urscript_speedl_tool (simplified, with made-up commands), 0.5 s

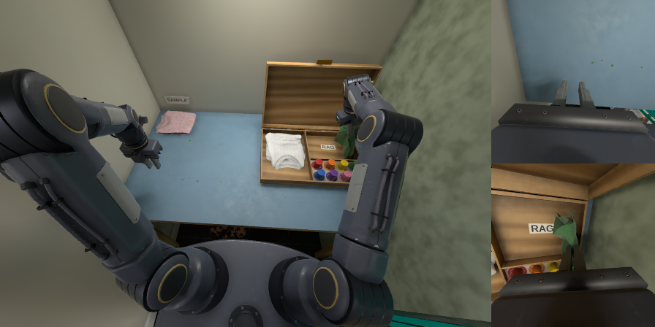R 456 574 571, 35 94 -2, 93 -34 11, 3. L -343 566 386, 0 100 0, 100 0 -6, 22. Base. Head 5 55. Camera 708, 0 82 57, 100 0 0

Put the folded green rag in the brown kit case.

right: speedl(in_tool([0.013, -0.067, 0.023, -0.15, -0.02, 0.00]), a=5)
right: rq_move(251)
left: speedl(in_tool([0.000, 0.000, 0.000, 0.00, 0.00, 0.00]), a=5)
left: rq_move(203)
set_base([0.000, 0.000, 0.000])
set_head([0.00, 0.00])
